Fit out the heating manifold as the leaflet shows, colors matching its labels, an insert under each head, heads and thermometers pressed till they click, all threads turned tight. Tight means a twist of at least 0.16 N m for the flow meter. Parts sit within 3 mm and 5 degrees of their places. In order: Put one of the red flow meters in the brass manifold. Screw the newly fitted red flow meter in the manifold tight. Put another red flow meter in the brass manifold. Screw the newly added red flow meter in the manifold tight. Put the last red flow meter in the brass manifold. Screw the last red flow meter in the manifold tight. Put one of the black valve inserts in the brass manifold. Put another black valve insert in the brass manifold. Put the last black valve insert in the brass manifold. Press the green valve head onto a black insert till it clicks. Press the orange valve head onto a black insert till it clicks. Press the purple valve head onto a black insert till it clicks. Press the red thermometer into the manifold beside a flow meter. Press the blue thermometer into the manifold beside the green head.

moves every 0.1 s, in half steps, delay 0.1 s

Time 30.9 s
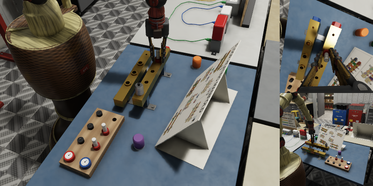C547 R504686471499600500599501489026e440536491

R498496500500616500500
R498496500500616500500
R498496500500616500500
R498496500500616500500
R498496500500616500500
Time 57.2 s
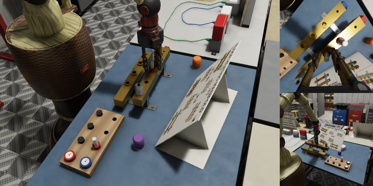C547 R497685455499600500584500554039e436535483

R498496500500384500500
R498498500500384500500
R498498500500384498500
R498496500500384498500
R496496500500384500500
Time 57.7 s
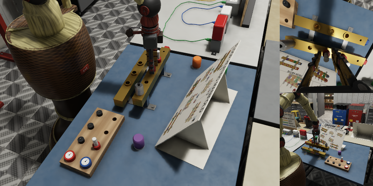C547 R497685455499600501497499600039e436535483

R498496498500384500500
R498498498500384500500
R498498500500384498500
R496498500500384498500
R496496500500384500500
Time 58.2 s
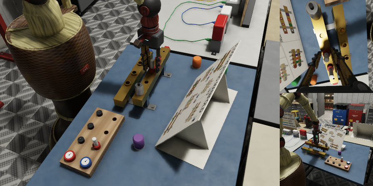C547 R497686455499600501413499549039e436535483

R498496500500384500500
R498496500500384500500
R498496500500384498500
R498496500500386498500
R496496500500422498500
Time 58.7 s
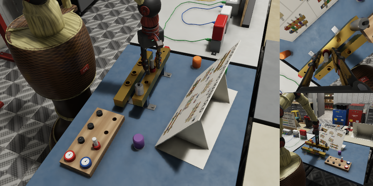C547 R497685455499600501413499450039e436535483

R496496500500466500500
hold
hold
R498498500500500500460
hold
hold
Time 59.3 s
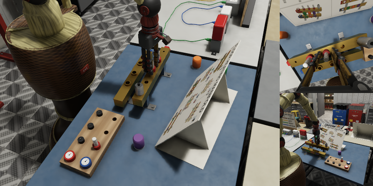C547 R497685455499600501436500423039e436535483

hold
hold
hold
hold
hold
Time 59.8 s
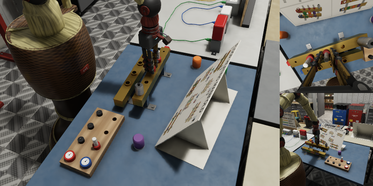C547 R497685455499600501436500423027e436535483

hold
hold
R496496498500516500500
R496496498500558500500
R496496498500598500500
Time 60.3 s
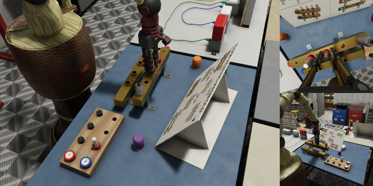C547 R497685455499600501430500429026e436535483

R496496498500616500500
R496496498500618500500
R496496498500616500500
R496496498500616500500
R496496498500618500500
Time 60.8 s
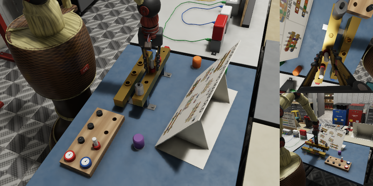C547 R497686455500600501402499520026e436535483

R496496500500618500500
R496496500500618502500
R496496500500616502500
R496496500500616500500
R496496500502616500500
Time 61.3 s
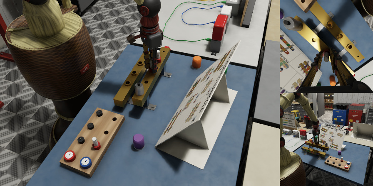C547 R497686455499600500467500594026e436535483

R496496500502616500500
R496496500500616500500
R496496500502616500500
R496496500502616500500
R496496500502616500500
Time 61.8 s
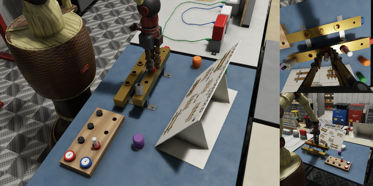C547 R497686455499600500564500577026e436535483

R496496500502618500500
R498496500502618500500
R498496500500616500500
R498496500500616500500
R498496500500616500500
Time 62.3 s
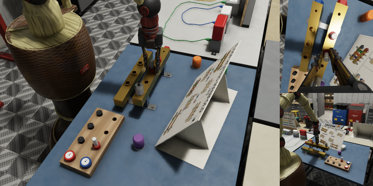C547 R497686455499600500599501484026e436535483

R498496500500616500500
R498496500500616500500
R498496500500616500500
R498496500500616500500
R498496498500616500500
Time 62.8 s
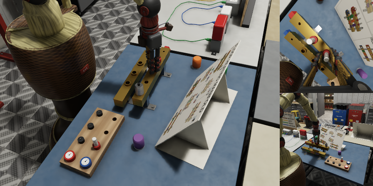C547 R497686455499600500537501407026e436536483

R498496498500598500500
R498496498500556500500
R498496498500520500500
hold
hold
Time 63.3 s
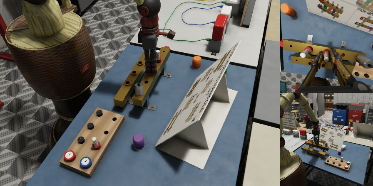C547 R497686455499600500482500402026e436536483

R498496498500498500513
hold
hold
hold
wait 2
R496498502500484500500
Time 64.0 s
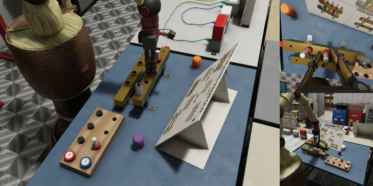C547 R497686455499600500482500402039e436536483

R496496502500442500500
R496496500500402500500
R498496500500386500500
R498498500502384500500
R496498500502384498500
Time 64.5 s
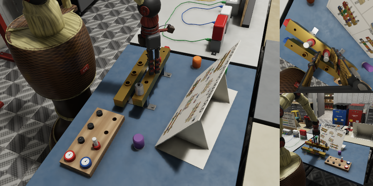C547 R497686455499600500538501408039e436536483

R496496498500384498500
R496496498500384498500
R498496500500384500500
R498498500500384500500
R498496500500384500500
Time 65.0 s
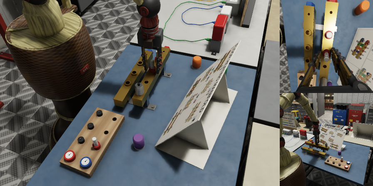C547 R497686455499600501599501485039e436536483

R496496500500384500500
R496496500500384498500
R498498500500384498500
R498496498500384500500
R498496498500384500500
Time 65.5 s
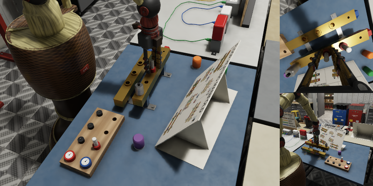C547 R497686455500600501564500577039e436536483

R498496500500384500500
R496498500500384498500
R496496500500384498500
R496496500500384498500
R498496500500384500500
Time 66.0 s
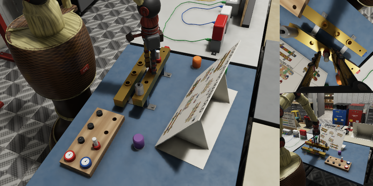C547 R497686455499600501466499594039e436536483

R498498500500384500500
R498498500500384498500
R498496500500384498500
R496496500500384498500
R498496500498384500500
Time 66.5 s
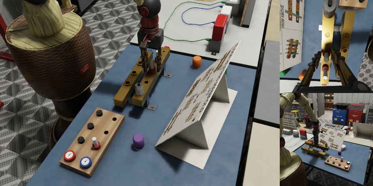C547 R497686455499600501402499520039e436536483

R498498500500384500500
R498496500500384498500
R496498500500402498500
R496496498500444498500
hold
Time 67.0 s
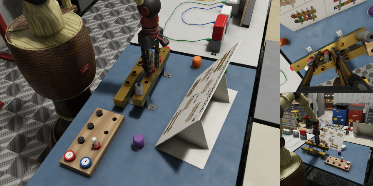C547 R497686455500600501430500429039e436536483

R498496500500498500500
hold
hold
R496496500500500500460
hold
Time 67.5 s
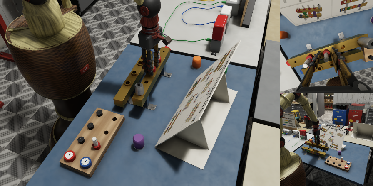C547 R497686455499600501436500423039e436536483

hold
R498498500
hold
hold
hold
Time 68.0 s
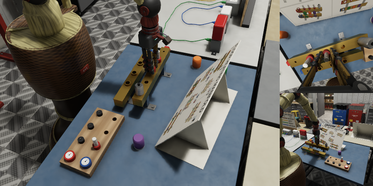C547 R497686455499600501436500423027e436536483

hold
hold
hold
R496498498500518500500
R496498498500560500500
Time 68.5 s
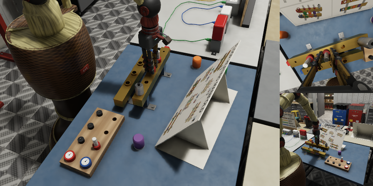C547 R497686455499600501436500424026e436536483

R496498498500598500500
R496498498500614500500
R496498498500616500500
R496498498500618500500
R496498498500618500500
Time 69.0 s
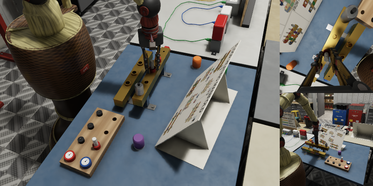C547 R497686455500600501400500500026e436536483

R496498498500618502500
R496498500500618502500
R496498500500618500500
R496498500502618500500
R496498500502616500500
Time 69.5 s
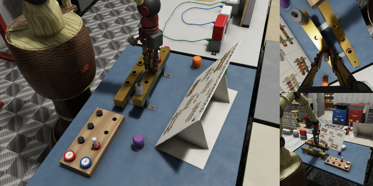C547 R497686455500600500449500586026e436536483

R496498500502616500500
R496498500502616500500
R496498500502616500500
R496498500502616500500
R496498500502616500500
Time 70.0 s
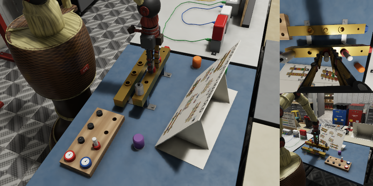C547 R497686455499600500547500588026e436536483

R496498500502616500500
R496498500502616500500
R498498500502618500500
R498498500500618500500
R498498500500616500500
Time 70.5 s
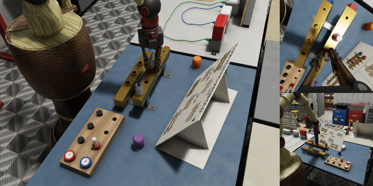C547 R497686455499600501600501504026e436536483

R498498500500616500500
R498498500500616500500
R498498500500616500500
R498498500500616500500
R498498500500616500500
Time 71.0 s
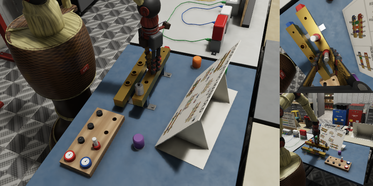C547 R497686455499600501555501417026e436536483

R498498498500616500500
R498498498500600500500
R498498498500558500500
hold
hold
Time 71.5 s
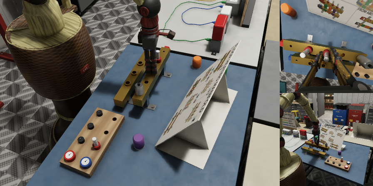C547 R497686455499600501481500402026e436536483

R498498498500498500513
hold
hold
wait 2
R496496500500500500500
R496496502500498500500
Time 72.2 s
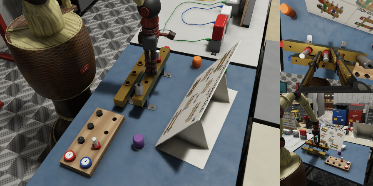C547 R497686455499600501482500402039e436536483

R496496502500462500500
R496496500500418500500
R498496500500392500500
R498496500500386498500
R498496500500384498500
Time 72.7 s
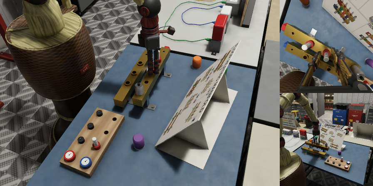C547 R497686455499600500528501404039e436536483

R496496500500384500500
R496498500500384500500
R498498500500384500500
R498498498500384500500
R498496498500384500500
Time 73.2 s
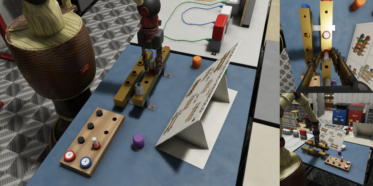C547 R497686455499600500597501474039e436536483

R496496500500384500500
R496496500500384500500
R496496500500384500500
R498498500500384500500
R498498500500384500500
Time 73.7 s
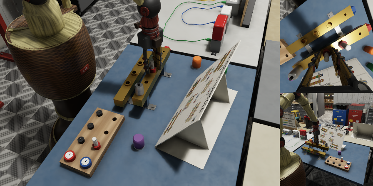C547 R497686455499600500572500570039e436536483

R498498500500384500500
R498496500502384498500
R496496500502384498500
R496496498500384500500
R496496498498384500500
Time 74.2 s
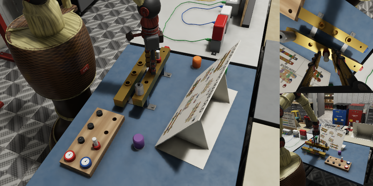C547 R497686455499600501477499597039e436536483

R498496500500384498500
R498496500500384498500
R498498500500384500500
R498498500500384500500
R498498500500384500500
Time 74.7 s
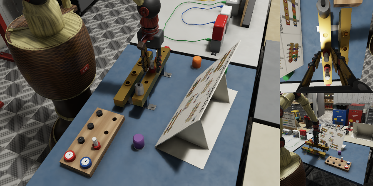C547 R497686455499600501405499530039e436536483

R496496500500384498500
R496496500500384498500
R496496500500388498500
R498496500500422500500
R498496500500464500500
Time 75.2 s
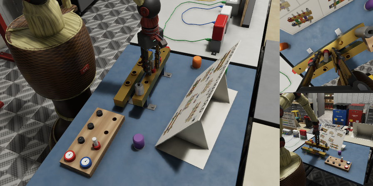C547 R497686455499600501424500434039e436536483

hold
hold
R496498500500502500460
hold
hold
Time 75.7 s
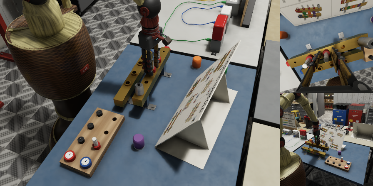C547 R497686455499600501436500423039e436536483

R498496500
hold
hold
hold
hold
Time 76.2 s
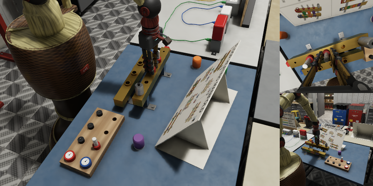C547 R497686455499600501435500424027e436536483

R496496498500502500500
R496496498500536500500
R496496498500580500500
R496496498500608500500
R496496498500614500500
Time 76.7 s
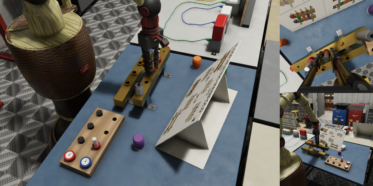C547 R497686455499600501418500443026e436536483

R496496498500616500500
R496496498500616500500
R496496498500616500500
R496496500500616500500
R496496500500616502500
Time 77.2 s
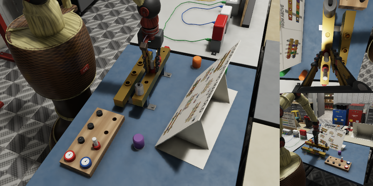C547 R497686455500600501408499539026e436536483

R496496500500616502500
R496496500500616500500
R496496500500614500500
R496496500502614500500
R496496500502614500500
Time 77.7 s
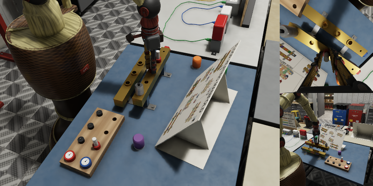C547 R497687455500600500485500599026e436536483

R496496500502616500500
R496496500502616500500
R496496500502614500500
R496496500502614500500
R498496500502616500500
